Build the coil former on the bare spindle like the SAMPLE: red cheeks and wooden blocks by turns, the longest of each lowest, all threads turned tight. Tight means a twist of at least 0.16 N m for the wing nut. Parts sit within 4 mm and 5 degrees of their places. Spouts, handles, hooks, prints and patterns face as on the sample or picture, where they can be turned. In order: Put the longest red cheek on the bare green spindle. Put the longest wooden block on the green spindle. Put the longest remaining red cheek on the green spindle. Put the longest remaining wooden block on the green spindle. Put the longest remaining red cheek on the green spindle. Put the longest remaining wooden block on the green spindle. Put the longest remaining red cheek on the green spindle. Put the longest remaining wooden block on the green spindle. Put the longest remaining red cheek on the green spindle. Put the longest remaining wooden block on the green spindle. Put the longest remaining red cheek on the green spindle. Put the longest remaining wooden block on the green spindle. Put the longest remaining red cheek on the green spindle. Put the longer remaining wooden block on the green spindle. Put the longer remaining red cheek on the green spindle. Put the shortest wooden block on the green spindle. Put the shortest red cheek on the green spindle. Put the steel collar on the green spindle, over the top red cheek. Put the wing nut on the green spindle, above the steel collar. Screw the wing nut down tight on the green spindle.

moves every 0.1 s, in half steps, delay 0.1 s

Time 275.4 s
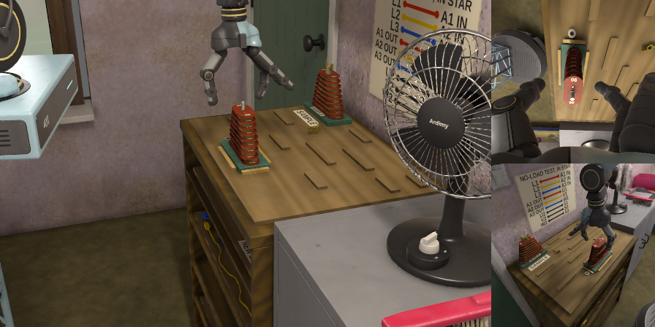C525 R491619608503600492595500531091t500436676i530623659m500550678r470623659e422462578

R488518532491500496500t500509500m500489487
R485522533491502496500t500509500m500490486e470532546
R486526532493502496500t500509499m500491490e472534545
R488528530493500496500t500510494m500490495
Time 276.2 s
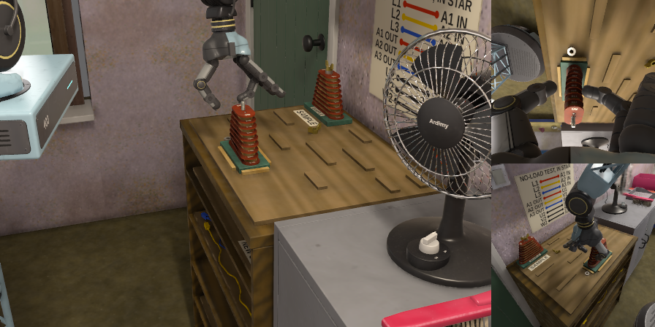C525 R487631620508598480595498530039t500462662i530623659m500525660r470623659e412477596

R494540515t500508496
R495540513499500498500t500507499
R496538509499500498500t500506501
R496538509499500498500t500506501
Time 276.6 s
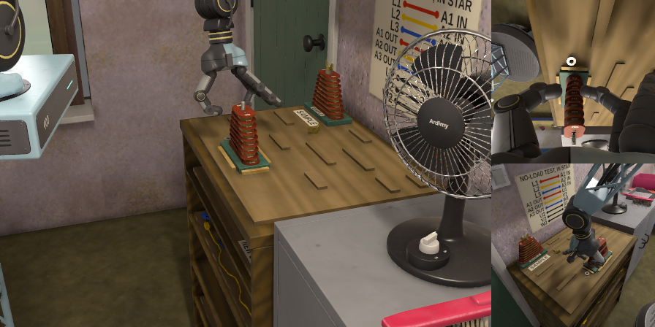C525 R486638622510597478595497530028t500470657i530623659m500522660r470623659e412482600

R496536507498500500500t500502500i500501499m500496499r500501499
R497532505i500502498m500501500r500502498
R499526504t500502500i500502498m500501500
R499522504500502498500i500503497
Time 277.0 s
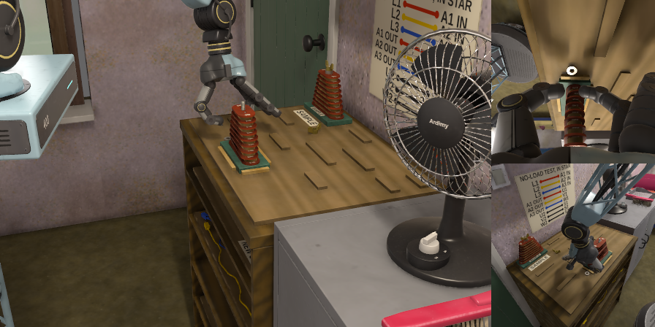C525 R485645624510597477595497530024t500474658i530623659m500521660r470623659e412488604

R499516504r500503497
R498512501498500500500
R500508500
R500508500
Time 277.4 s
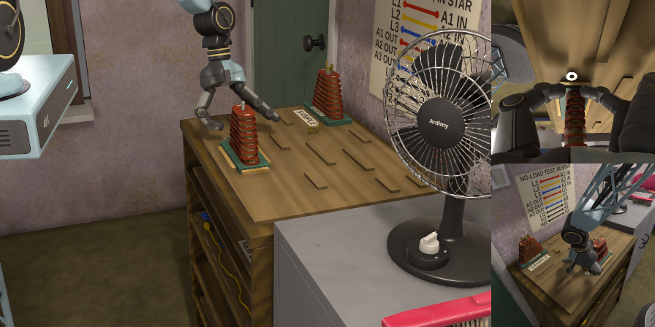C525 R485649624511596476595497529023t500475658i530622659m500522660r470622659e412492607

hold
hold
hold
R500508498
R500518498
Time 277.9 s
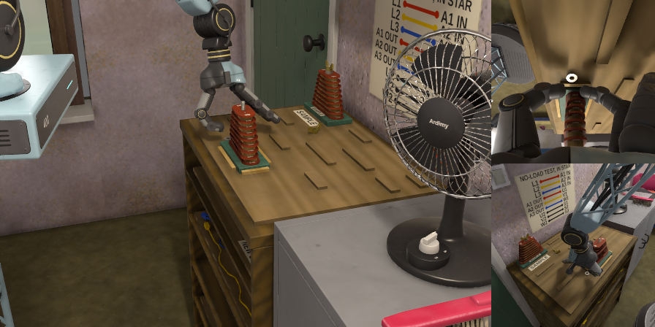C525 R485650624511596476595497530023t500476658i530622659m500522660r470622659e413493607

R500526500
R500528500
R500522500
R500514500
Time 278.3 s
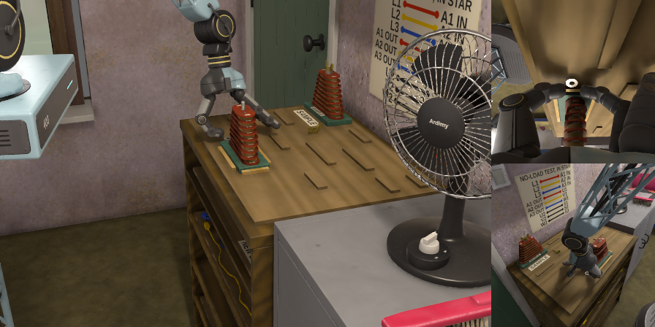C525 R485654624511596476596497530023t500476658i530622659m500522660r470622659e414496608

hold
hold
Rt500502500i500502498m500498500r500502498
Rt500505500m500495500
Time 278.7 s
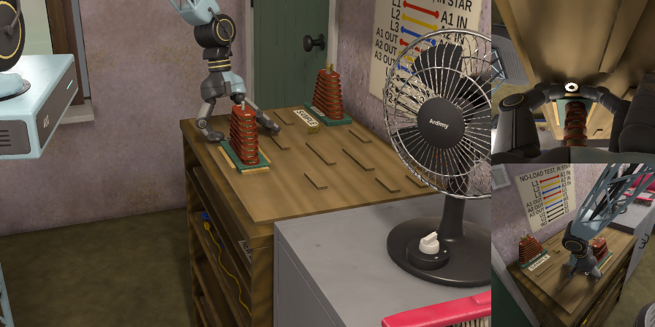C525 R485656624511596476595497530023t500476658i530622659m500522660r470622659e414497609

hold
Rt500504500i500503497m500495500r500503497
Rt500504500
Rt500500499m500499500
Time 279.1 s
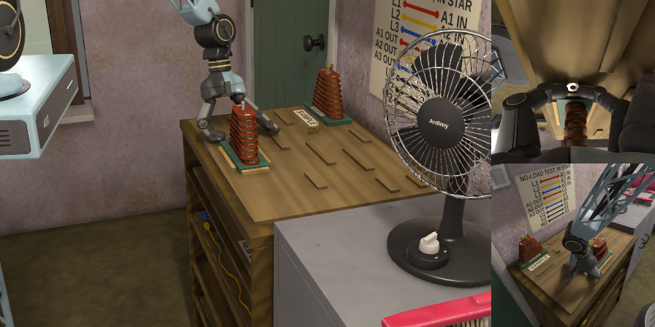C525 R485656624511596476595497530013t500480658i530621660m500517660r470621660e414497609

Ri500503497m500497499r500503497
Rt500501498i500499500m500494497r500499500
Rt500503498i500495504m500493496r500495504
Ri500493505r500493505
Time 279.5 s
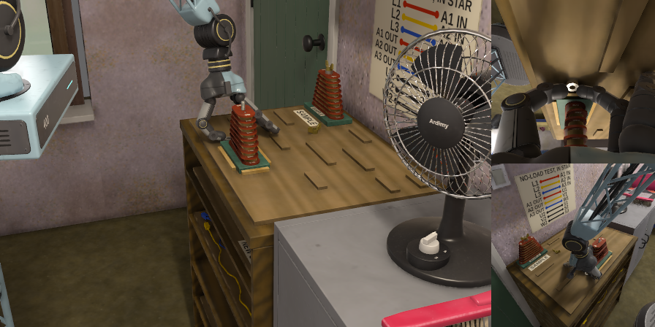C525 R485656624511596476595497530013t500479658i530618663m500516660r470618663e414497609

Rt500505498i500494504m500492497r500495504
Ri500494504r500497502
Rt500506498r500499500
Ri500496503r500499501
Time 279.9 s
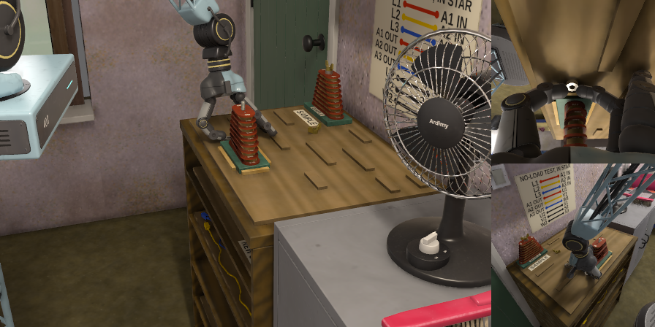C525 R485656625512597477595496529013t500480658i530611668m500515660r470609670e414496609

R499492498m500492496r500496502
R497478497r500494503
R499454496t500505497r500496502e486472488
R503430495r500495503
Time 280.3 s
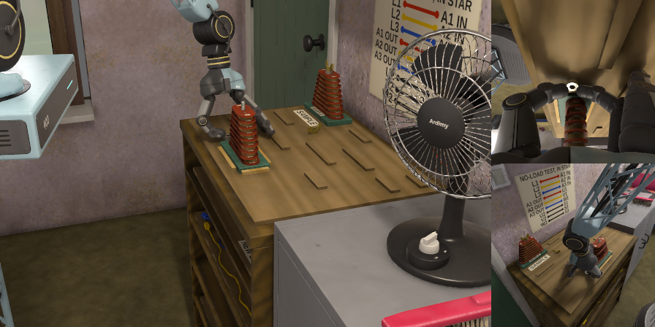C525 R485653624511596476595496530013t500480659i530608671m500516661r470604672e413495608

R505410487r500494503
R507400479
R512398470
R514400462r500497501
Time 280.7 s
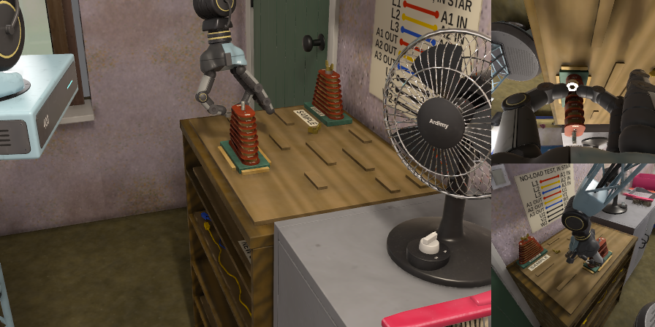C525 R486632620511597476595496530013t500480659i530607671m500516661r470598675e409480599

R520408453
R522418444
R524440436e498456458
R525462434
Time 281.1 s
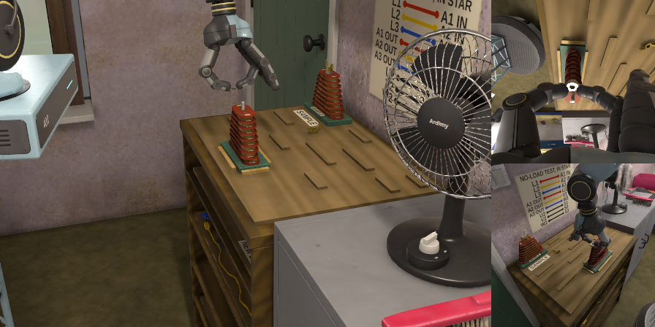C525 R490616611511597477595496530013t500480659i530607671m500516661r470595676e408470591

R523492440
R523512450
R515524465
R507522479
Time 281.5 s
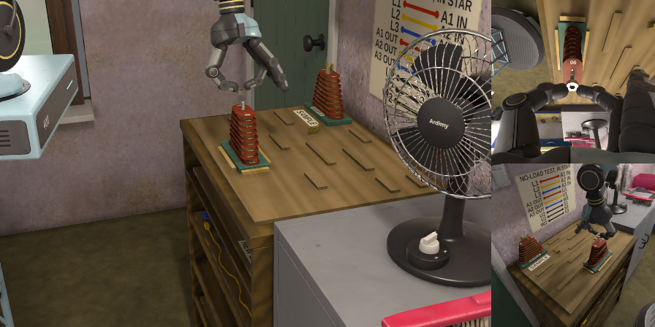C525 R495615600510597476595497530013t500480659i530607671m500516661r470595676e411465586

R502512490
R501504496
hold
hold
hold
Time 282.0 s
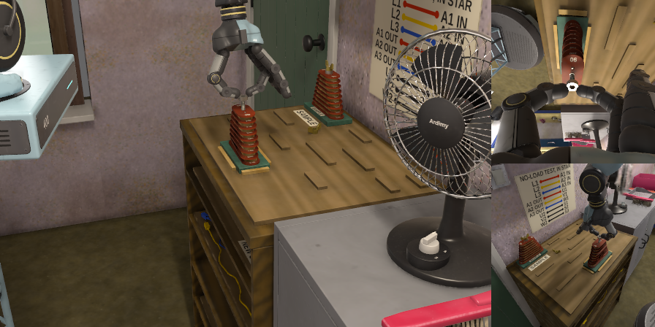C525 R495618598511596476595497530013t500480659i530607671m500516661r470595676e413466586

R500502500
R500504500
R500508500
R498510500
R498512500
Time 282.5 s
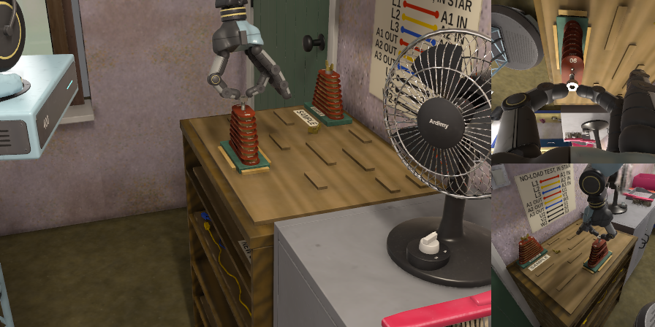C525 R495619598511596476595497530013t500480659i530607671m500516661r470595676e414467587

R500512500
R500512498
R500512498
R500512500
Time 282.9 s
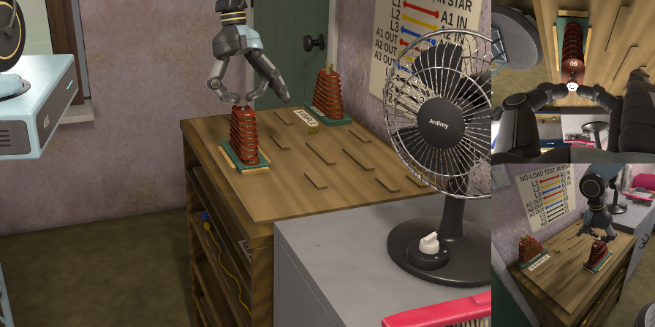C525 R495621598511596476595497530013t500480659i530607671m500516661r470595676e414468588

R500512500
R500512500
R500510498
R500508498
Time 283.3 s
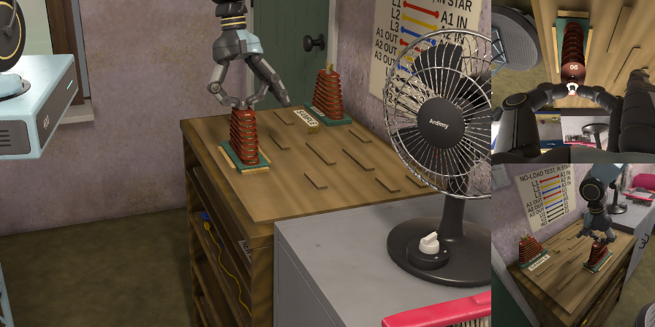C525 R495624598511596476595497530013t500480659i530607671m500516661r470595676e416470589

hold
hold
R500500500
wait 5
Rt500503499m500495498
Rt500501500i500501500m500499500
Rt500499500m500501500
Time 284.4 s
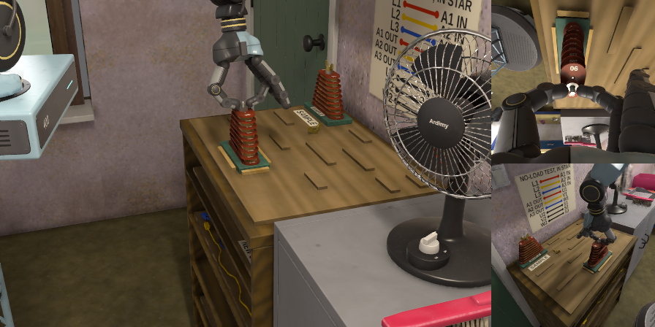C525 R495624598511596476595497530013t500480658i530607671m500516661r470595676e416470589

hold
Rt500498500i500500501m500502500
Rt500497500i500505497m500504500r500510495
Rt500496500i500511492m500506500r500518490
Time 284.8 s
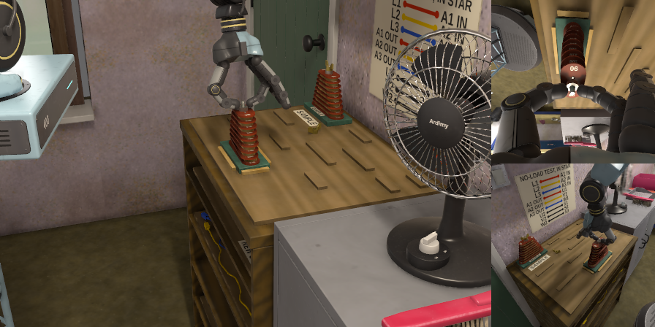C525 R495625598511596476595497530015t500479658i530608670m500517661r470596676e416470589

Rt500498499i500512491m500504499r500522486
Ri500510492r500516489
Ri500508493r500512491
R500496498r500508494
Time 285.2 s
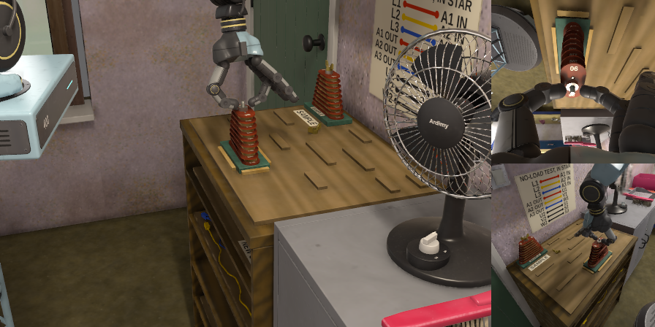C525 R495625598511596476595497530022t500476658i530619662m500521660r470618662e416470589

R500490498i500505496
R500480500
R500470500i500504496
R500468500i500502498r500501499
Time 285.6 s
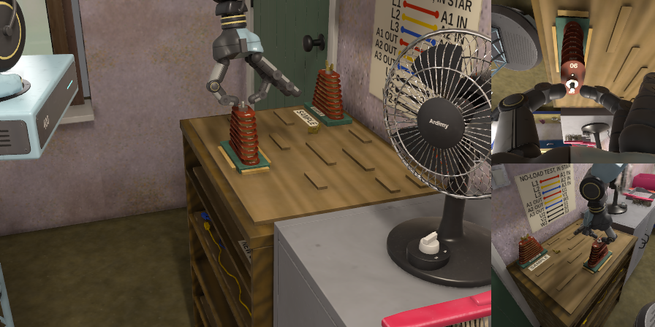C525 R495621598511596476595497530022t500476657i530624658m500522660r470624658e414468587

R499474498
R498482500
Rr500502498
hold
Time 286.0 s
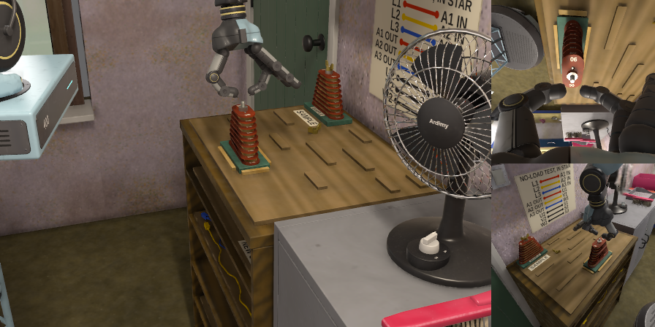C525 R495617598511597476595497529022t500476657i530625657m500522660r470623659e413466586

hold
R504490501
R507478504502504500500
R519468515504514501500
R533468525504522501500t500501500m500499500r500502498
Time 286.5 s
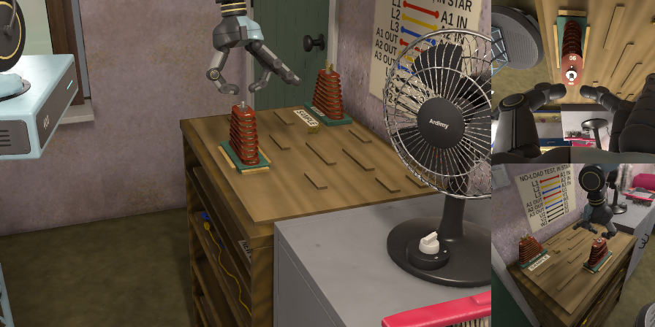C525 R496615599510597476596497529022t500476657i530625657m500522660r470623659e413465585

R545478534506530501500t500502500i500499501m500497499r500501499
R550492539508534500500t500501500i500499500m500499500r500502498
R553508542508536500500t500502500i500499501m500497499r500502498
R553522542508536500500t500500501i500501499m500501501r500504496
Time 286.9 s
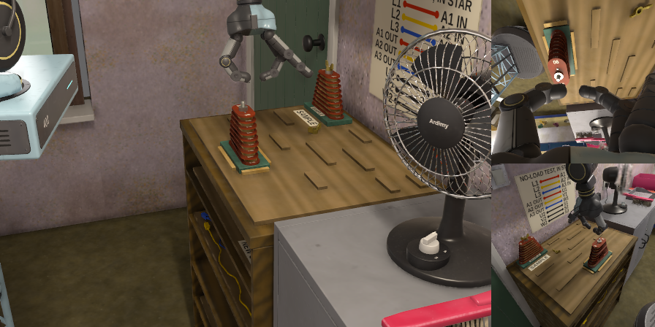C525 R504610605505598479600497509019t500477657i530624657m500520660r470622660e418468586

R553536542510536500500
R554544540511536499500e546560530
R554552540509536496500
R553560544509536496500
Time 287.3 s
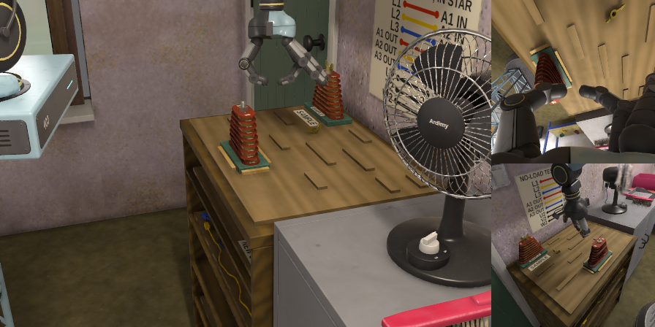C525 R514617614500599483599497483020t500478658i530625657m500520660r470622660e427479592

R553564544509536496500
R554566540509536496500
R554566540510536494500
R553566542510536494500
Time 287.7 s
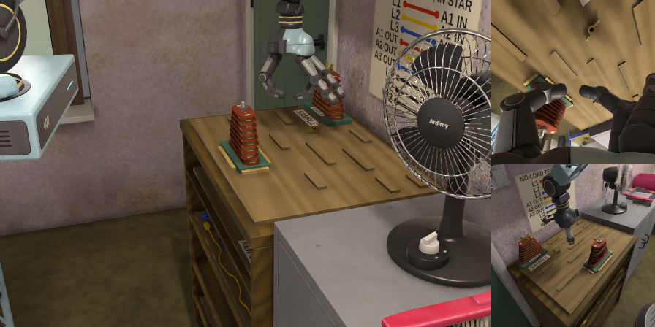C525 R527631624498599489589496455020t500477658i530625657m500521660r470622660e439498599

R551562542510536494500
R552558540510536494500
R546548538508532494500
R541538533506528493500
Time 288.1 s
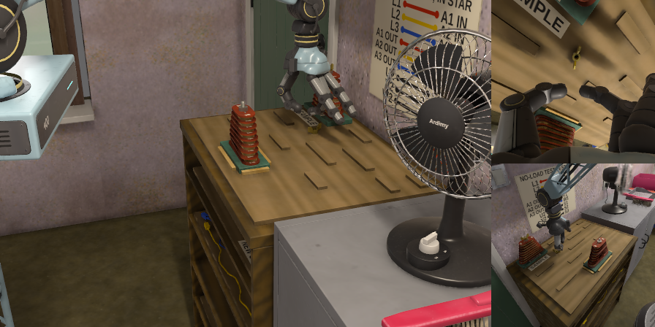C525 R536643632499600494577496436020t500477658i530625657m500521660r470622660e445510601

R529526524505520495500
R519516515505512495500
R509506506503506497500
hold
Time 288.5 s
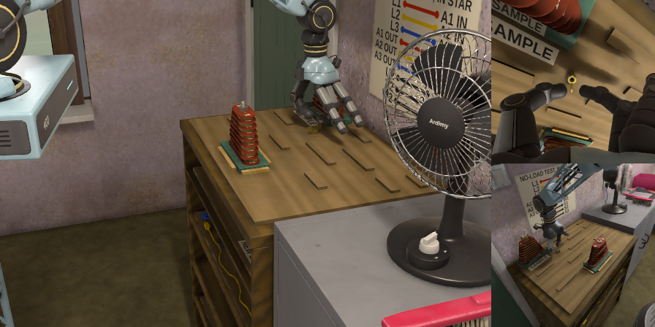C525 R542649637501600497566496425020t500477658i530625657m500521660r470622660e450519603

hold
R500498498
hold
hold
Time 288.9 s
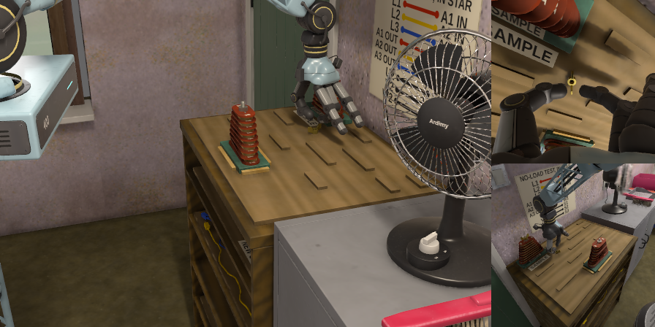C525 R543649637502600497565496424020t500477658i530625657m500521660r470622660e449519603

R500508500
R500518498e501514504
R499528498e500520506
R498528500e505520505
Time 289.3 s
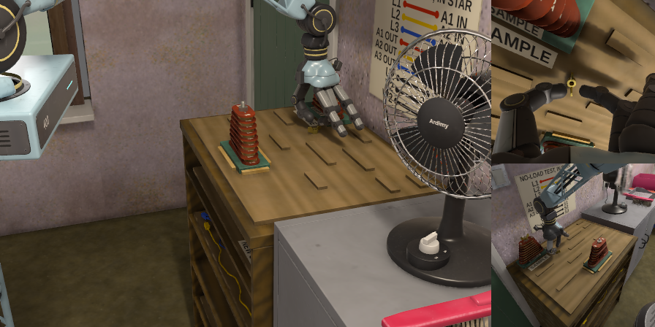C525 R543652637502600497565496424020t500477658i530625657m500521660r470622660e450520603

R498522500e505516503
R500514500
R502506500
hold
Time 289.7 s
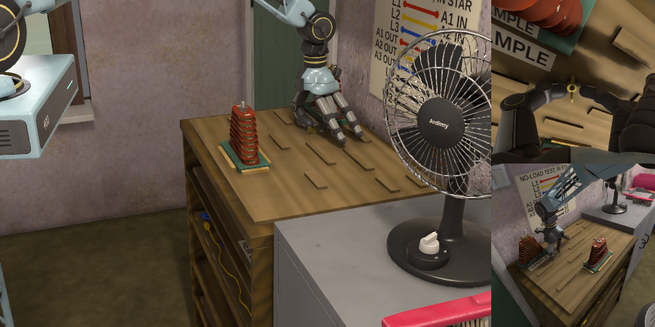C525 R543656637502600497565496424020t500477658i530625657m500521660r470622660e450524604

hold
Rt500502500m500498500r500503497
Rt500505500m500495500
Rm500495500
Rt500504500m500495500
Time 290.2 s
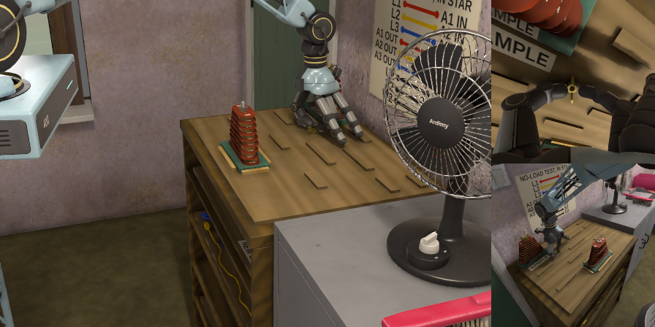C525 R543656637502600497565496424013t500481658i530625657m500517660r470621660e450524604

Rt500504500m500496500
Rt500500499i500499501m500497498r500503497
Rt500501498i500494505m500495497r500500499
Ri500493506r500498501
Rt500504498i500492506m500494497r500498502
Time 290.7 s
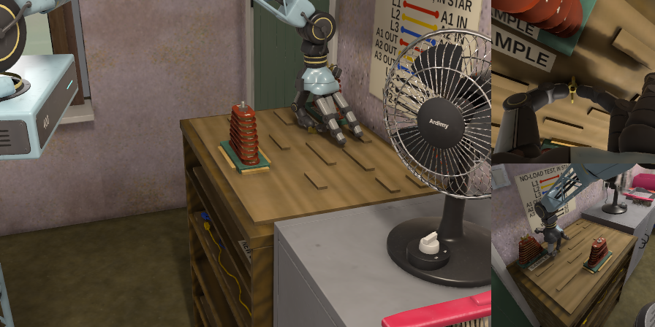C525 R543656637502600497565496424011t500481658i530622659m500515660r470618662e450524604

Ri500492506m500494497r500498502
Rt500505498i500492506m500493497r500498501
Ri500492505m500492496r500496503
Rt500505497i500492505r500495503
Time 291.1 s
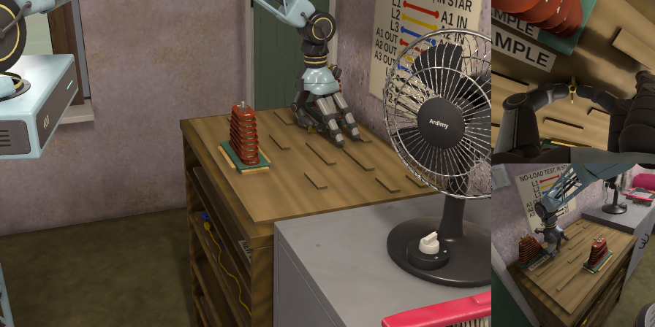C525 R543656637502600497565496424011t500481658i530612666m500515660r470613666e450524604

R498498500i500492505r500493505
R498488500i500492505r500495503
R499472498500498500500i500492505r500495503
R490446489500496500500i500492504r500498501
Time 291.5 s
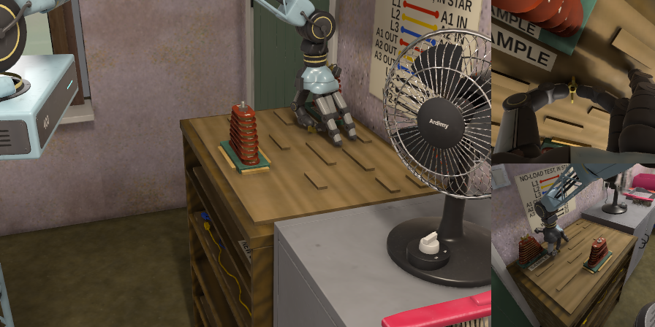C525 R543653637502600497566496425011t500481658i530601673m500515660r470606671e450522603

R476426480500494500500r500496502
R459412467500488500500
R445412457500484500500i500498501r500496502e446398484
R436416449498482500500i500498501r500496502
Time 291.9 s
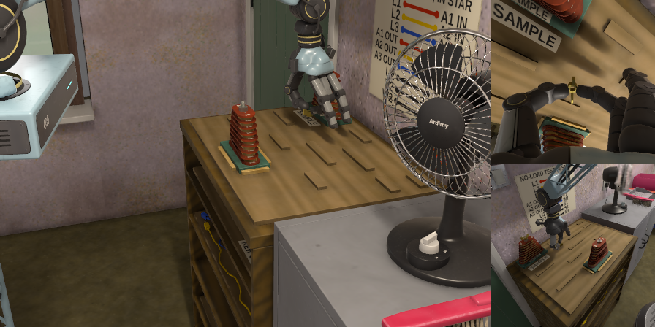C525 R537639633503600498570496429011t500481658i530596676m500515660r470603673e445509602

R433420446498480500500
R430424441498478500500r500497501
R427428438500478502500
R423434437498478501500r500497501
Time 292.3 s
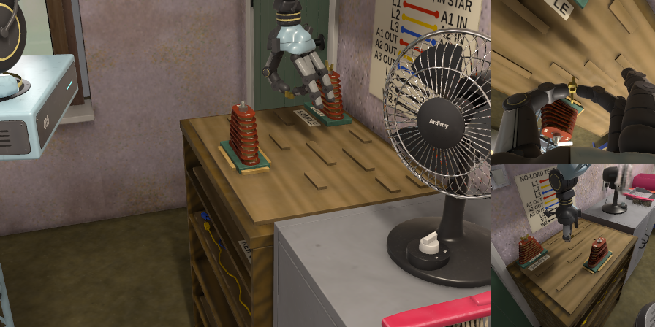C525 R521622620504600499581496441011t500481658i530595676m500515660r470598675e430482593

R419442436498476501500r500496501
R416458433498474500500e445420449
R416474432498476500500e453430449
R425500438498478500500e469450459
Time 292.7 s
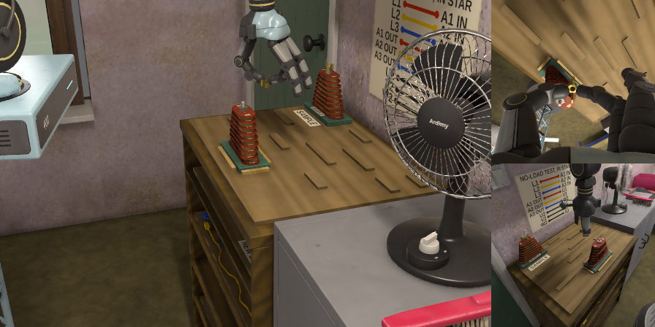C525 R507613608506600499589495454011t500481658i530595676m500515660r470594676e422468584

R439520448500482502500e485468469
R457528465500486502500e498488485
R476524480e503498495
R490514491e504502501
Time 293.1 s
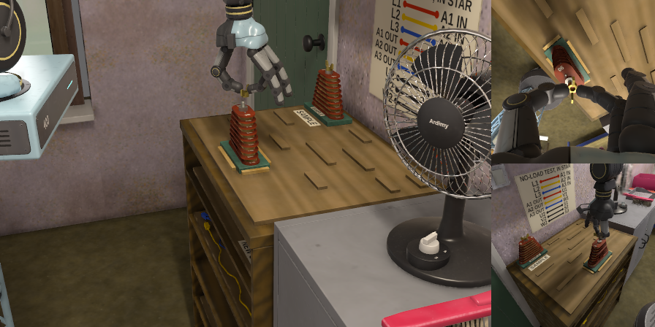C525 R496616599506600500593495465011t500481658i530595676m500515660r470594676e418460577

Re501502502
hold
hold
R500500500498500501500
R500502500
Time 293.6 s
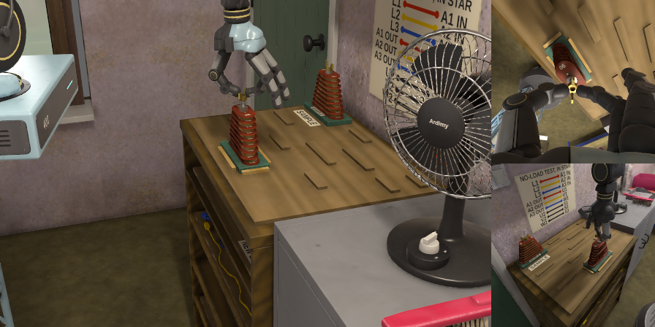C525 R495617599505600500593495465011t500481658i530595676m500515660r470594676e418461578

R500506502498500501500
R500508500
R500512500
R500512500
